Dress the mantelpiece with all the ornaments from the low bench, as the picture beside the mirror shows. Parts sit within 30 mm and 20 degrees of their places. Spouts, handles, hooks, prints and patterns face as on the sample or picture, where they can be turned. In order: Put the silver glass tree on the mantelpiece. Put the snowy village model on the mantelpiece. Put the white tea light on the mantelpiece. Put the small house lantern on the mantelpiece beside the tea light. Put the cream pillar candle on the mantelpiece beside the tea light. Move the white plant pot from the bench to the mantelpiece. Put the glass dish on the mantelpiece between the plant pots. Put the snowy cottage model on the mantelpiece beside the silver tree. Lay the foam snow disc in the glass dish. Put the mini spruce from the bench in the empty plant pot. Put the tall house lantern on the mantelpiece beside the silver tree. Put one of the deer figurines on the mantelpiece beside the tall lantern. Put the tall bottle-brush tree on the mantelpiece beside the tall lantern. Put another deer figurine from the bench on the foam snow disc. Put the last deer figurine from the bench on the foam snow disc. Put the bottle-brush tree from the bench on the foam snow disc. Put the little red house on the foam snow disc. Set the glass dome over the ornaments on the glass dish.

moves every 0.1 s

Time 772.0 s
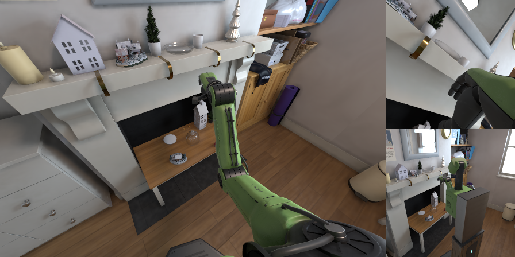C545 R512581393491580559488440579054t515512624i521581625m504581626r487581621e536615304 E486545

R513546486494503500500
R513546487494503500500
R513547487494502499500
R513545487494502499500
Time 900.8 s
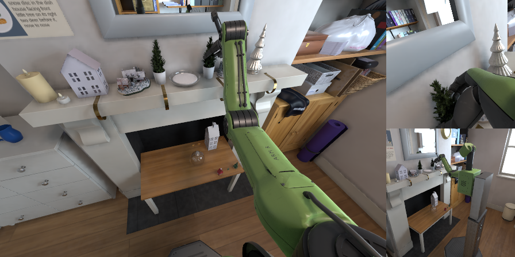C545 R521550425445564554570500571055t515508624i524578626m506579626r490542559e537572328 E486545

Rt500496500i500504500m500504500
Rt500493500i500511500m500510500r500499502
Rt500493500i500513500m500512500r500499504
Rt500497500r500499505
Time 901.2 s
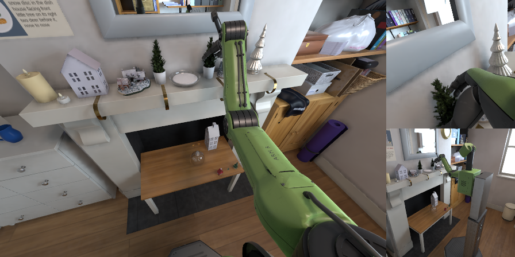C545 R521550425445564554570500571074t515501624i524590626m506590626r490541562e537572328 E486545

Rr500499504
Rr500499503
R502497498500500500500
R505491495500501500500
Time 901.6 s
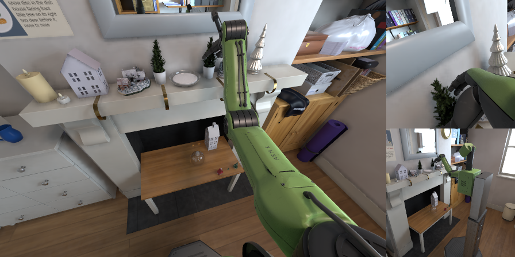C545 R522549425446564554570500571076t515501624i524592626m506592626r490540566e537572328 E486545

R509485491500501499500
R512481487500501499500
R517479484500502499500
R523477481501504499500
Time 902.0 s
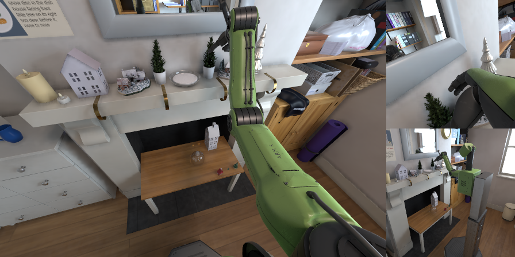C545 R528541419449565556573498569076t515501624i524592626m506592626r490540566e540570329 E486545

R532483480501506499500t500509500i500493500m500492500
R541496481502509500500t500513500i500489500m500488500
R546506482503512500500i500489500m500489500
R548511483503512500500t500503500i500499500m500499499
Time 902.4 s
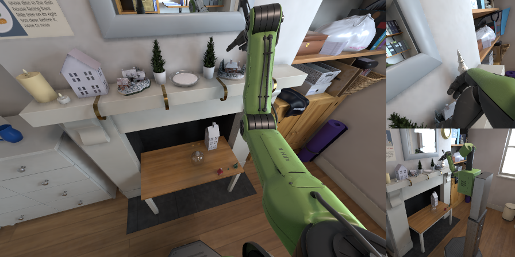C545 R547540411458563566582496557053t515513624i524581626m506581626r490540566e550574327 E486545

R547512483503513500500t500505500i500498500m500498499r500501498
R546512482504513500500t500499500i500499500r500500501
R546512481504514500500t500504500i500496500m500495500r500500499
R547513482503514500500t500499500i500498500m500499501r500500501
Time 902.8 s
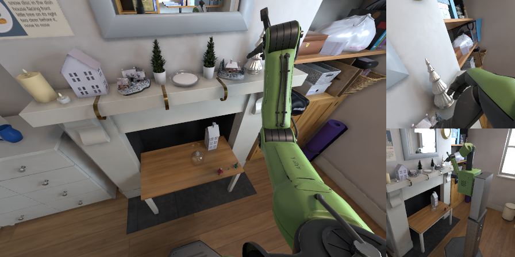C545 R568545403472558576592493539049t515515624i524580626m506579625r490540565e566583321 E486545

R547514482503514500500t500504500i500498500m500499500
R547514482504514500500t500499500i500500499m500501500r500500501
R546513482504514500500
R546513481503515500500
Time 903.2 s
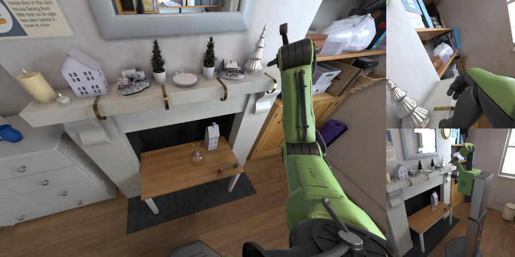C545 R589551396490554584598491517049t515515624i524579625m506579625r490540566e582587311 E486545

R546513481503515499500
R546513481503515499500i500500501
R545513481504515500500
R544513481504515500500
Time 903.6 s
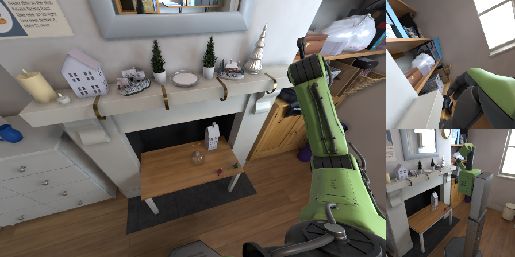C545 R609556388510549587599491494050t515514624i524580626m506579625r490540566e598586298 E486545

R540511483503514499500
R532509486502511499500
R520506491501507500500
R508502496
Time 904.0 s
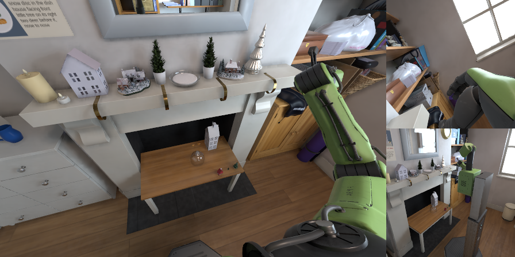C545 R622560383523546586597490480050t515514624i524579626m506579625r490540566e607582290 E486545

R501500499500501500500
hold
hold
R500501500
R500503500
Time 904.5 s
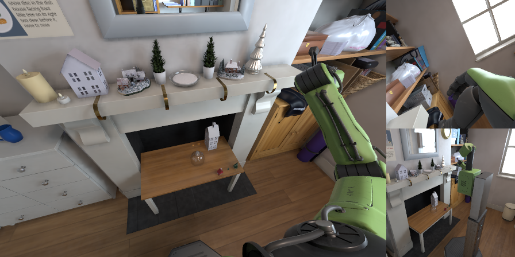C545 R622560383523546586597490479050t515514624i524579626m506579625r490540566e607582289 E486545

R500506500e500507500
R499509500e500511501
R499512500e499514501
R500515500e500516500
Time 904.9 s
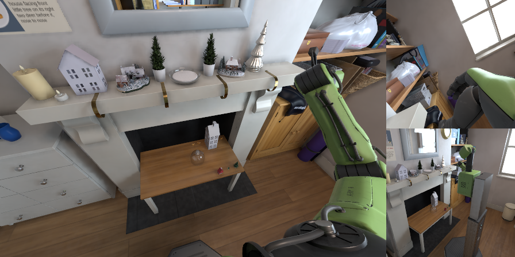C545 R622560383523546586597490479050t515514624i524579626m506579625r490540566e607582289 E486545

R500518500e500519500
R500521500e500520499
R500524500e501521498
R500525500e501522498
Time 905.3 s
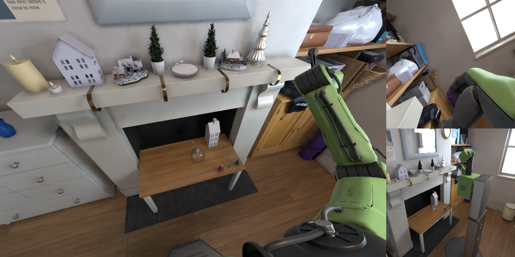C545 R622561383523546586597490479050t515514624i524579626m506579625r490540566e607582289 E486545

R499523500e500521499
R499520500e500520500
R500519499e500520500
R500519499e500521501
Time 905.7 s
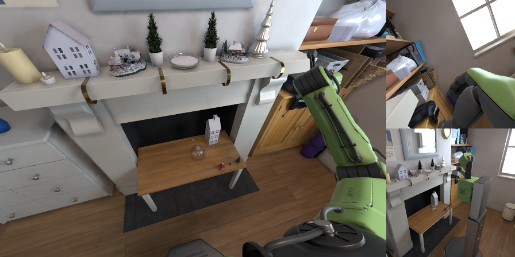C545 R622562383523546586597490479050t515514624i524579626m506579625r490540566e608583288 E486545

R500521500e500521500
R499521500e500521500
R500520500e500520500
R500519500e500520500
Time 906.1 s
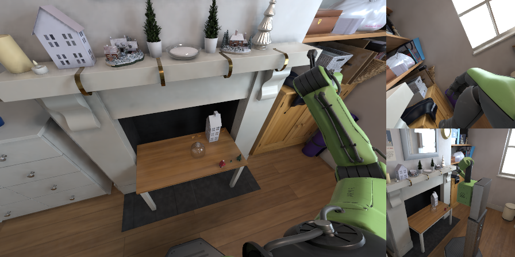C545 R622561383523546586597490479050t515514624i524579626m506579625r490540566e608583288 E486545

R500520500e500520500
R499520500e500520500
R499519500e500520500
R500519500e500520500
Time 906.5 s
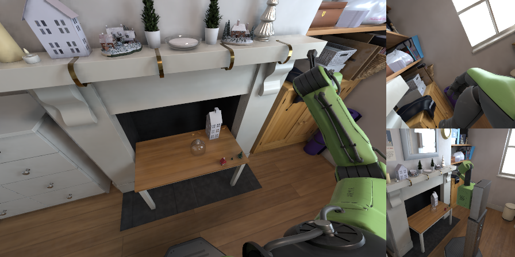C545 R622562383523546586597490479050t515514624i524579626m506579625r490540566e607583288 E486545

R500519500e500520500
R500519500e500520500
R500519500e500520500
R500519500e500520500
